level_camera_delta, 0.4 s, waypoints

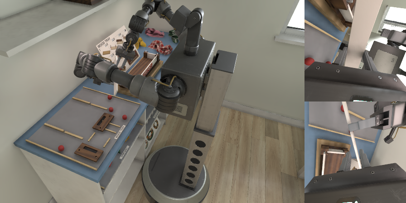R -186 703 1115, -42 91 -5, -90 -42 -12, 26. L -215 765 1042, 90 42 12, 42 -91 5, 47. Base. Camera 948, 2 67 74, 100 -3 0

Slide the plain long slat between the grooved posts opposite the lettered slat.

R475553499 L500500500500500500490 B500500500
